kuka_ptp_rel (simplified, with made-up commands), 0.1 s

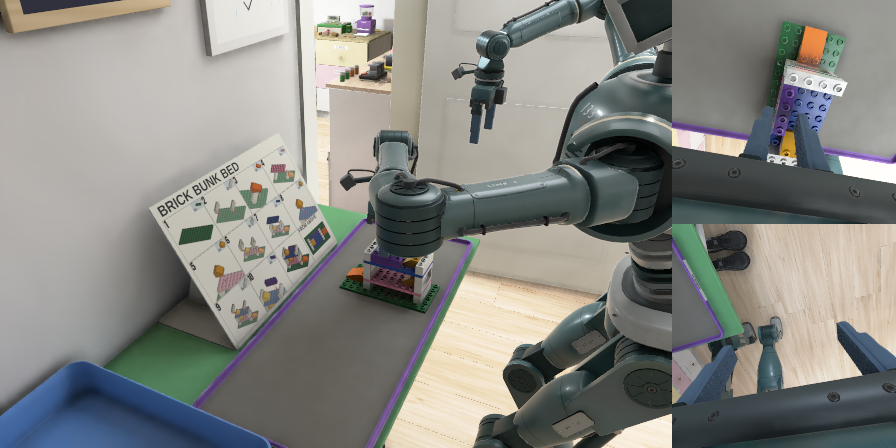R joints -29 129 30 120 118 -70 44, 380 -276 229, 0 0 -100, 0 -100 0, 110. L joints 87 48 -93 113 -94 87 68, 418 183 125, 1 0 -100, 5 -100 0, 24. Torso joints 389. Base. Camera 54 998 675, 45 -75 -49, -86 -51 -1

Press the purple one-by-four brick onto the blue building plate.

L: PTP_REL {A1 1.65, A2 0.97, A3 1.41, A4 2.12, A5 2.11, A6 1.90, A7 1.10}
L: GRIP(64.2)
